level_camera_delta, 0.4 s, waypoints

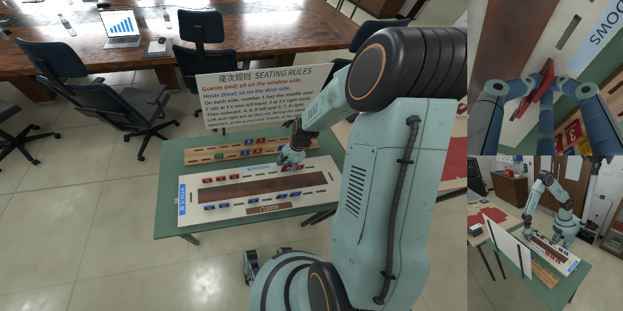R 247 677 389, 1 100 -2, -16 2 99, 3, tips 0 -13 146, 5 5 145, -6 5 144. Base. Camera 719, 0 83 55, 100 0 0

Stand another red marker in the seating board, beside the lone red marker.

R500518500500500500506t500519489i480486484m519487485
